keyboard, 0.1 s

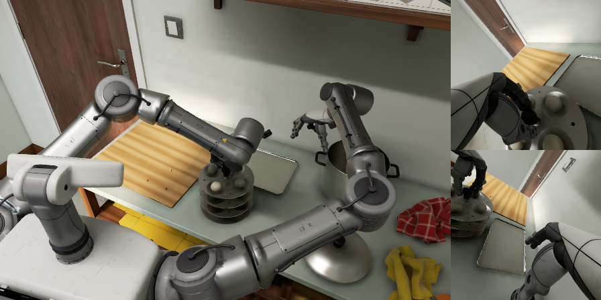R 275 720 898, 0 100 0, -68 0 73, 104, tips 9 -10 133, 25 113 135, 7 113 135, -11 44 71. L -1 772 832, 1 100 0, 67 -1 -74, 37, tips 14 -24 134, 25 -77 135, 7 -77 136, -11 -43 71. Base. Camera 1768, 0 64 77, 100 1 0

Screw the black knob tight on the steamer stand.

R> w1 L> a1 f1 q6 x1
